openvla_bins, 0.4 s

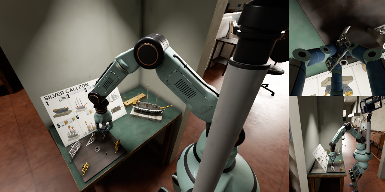R -227 198 815, -3 81 59, -97 -16 17, 6, tips 0 -9 146, 9 5 145, -11 6 145. Base. Camera 705, 5 -80 -60

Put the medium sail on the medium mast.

137 92 104 128 128 128 0 128 128 128 128 128 129 128 128 128 128 128 128
